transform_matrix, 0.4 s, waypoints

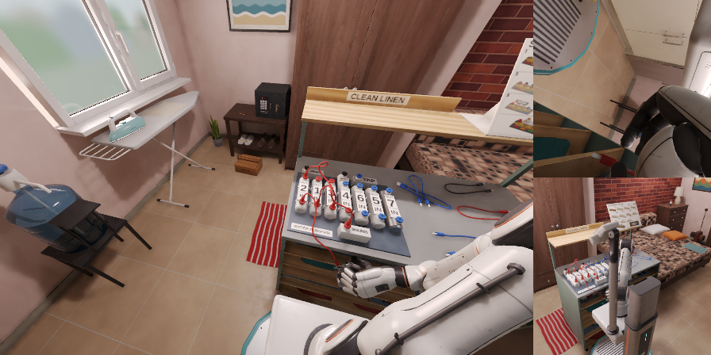R 371 -66 761, 63 57 -54, -75 62 -23, 12, tips 24 43 154, 25 90 157, 9 61 105, -14 57 94, -30 55 84. Base. Head 14 43. Camera 21 174 1541, 71 17 -69, 23 -97 0
matrix: -0.205 -0.752 0.626 0.371 -0.546 0.619 0.565 -0.066 -0.813 -0.226 -0.537 0.761; gripper: 0.012; thumb: 0.024 0.043 0.154; index: 0.025 0.090 0.157; middle: 0.009 0.061 0.105; ring: -0.014 0.057 0.094; little: -0.030 0.055 0.084
base: 0.000 0.000 0.000
head: 0.236 0.757

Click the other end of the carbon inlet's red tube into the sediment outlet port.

matrix: -0.206 -0.753 0.625 0.395 -0.546 0.618 0.565 -0.039 -0.812 -0.225 -0.538 0.740; index: 0.025 0.090 0.156; middle: 0.008 0.062 0.105
